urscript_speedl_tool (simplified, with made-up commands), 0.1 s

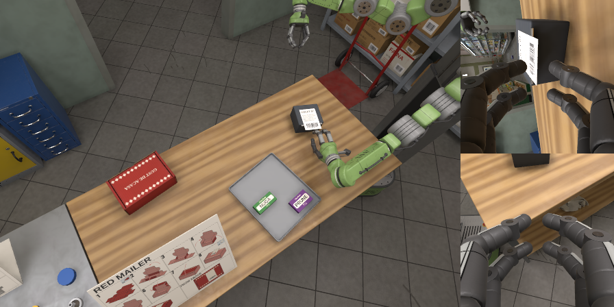R 381 1001 1151, 2 64 -77, -100 0 -2, 11, tips 18 -14 146, 18 14 147, -18 14 147, -18 -14 147. L 431 1064 653, -13 37 92, 5 93 -37, 23, tips 18 20 147, 18 -19 146, -18 -20 147, -18 20 146. Base. Camera 2009, 4 88 47, 100 -4 0

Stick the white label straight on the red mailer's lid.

right: speedl(in_tool([0.000, 0.000, 0.000, 0.00, 0.00, 0.00]), a=5)
right: rq_move(231)
right: set_thumb([0.000, 0.000, 0.000])
right: set_index([0.000, 0.000, 0.000])
right: set_middle([0.000, 0.000, 0.000])
right: set_ring([0.000, 0.000, 0.000])
left: speedl(in_tool([-0.006, 0.000, 0.108, 0.00, 0.00, 0.00]), a=5)
left: rq_move(207)
left: set_thumb([0.000, 0.000, 0.000])
left: set_index([0.000, 0.000, 0.000])
left: set_middle([0.000, 0.000, 0.000])
left: set_ring([0.000, 0.000, 0.000])
set_base([0.000, 0.000, 0.00])
